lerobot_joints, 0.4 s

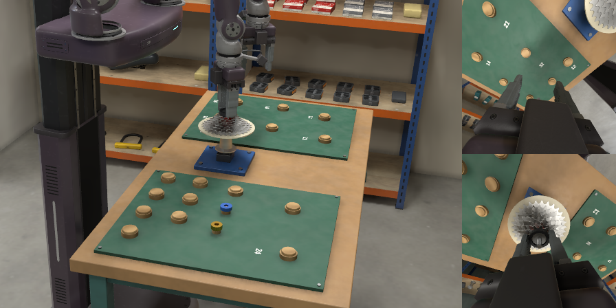R joints -30 31 37 102 0 10 166, 342 -23 149, 0 0 -100, -70 72 0, 40. L joints 6 15 41 112 0 11 -62, 345 217 197, 1 0 -100, -83 -56 -1, 67. Torso joints 911. Base. Camera 863 -1600 793, -28 86 -42, 95 32 4
{"right_j1.pos": -30.5, "right_j2.pos": 30.6, "right_j3.pos": 36.7, "right_j4.pos": 102.1, "right_j5.pos": 0.5, "right_j6.pos": 10.2, "right_j7.pos": 165.9, "right_grip.pos": 42, "left_j1.pos": 5.6, "left_j2.pos": 15.2, "left_j3.pos": 41.0, "left_j4.pos": 111.9, "left_j5.pos": 0.4, "left_j6.pos": 11.3, "left_j7.pos": -61.8, "left_grip.pos": 71, "t1.pos": 911.4, "forward.pos": 0.0, "left.pos": 0.0, "turn_left.pos": 0.0}

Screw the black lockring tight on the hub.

{"right_j1.pos": -30.4, "right_j2.pos": 30.7, "right_j3.pos": 36.7, "right_j4.pos": 102.0, "right_j5.pos": 0.4, "right_j6.pos": 10.3, "right_j7.pos": 164.9, "right_grip.pos": 58, "left_j1.pos": 5.6, "left_j2.pos": 15.2, "left_j3.pos": 41.0, "left_j4.pos": 111.9, "left_j5.pos": 0.4, "left_j6.pos": 11.4, "left_j7.pos": -61.8, "left_grip.pos": 71, "t1.pos": 911.4, "forward.pos": 0.0, "left.pos": -0.1, "turn_left.pos": 0.0}
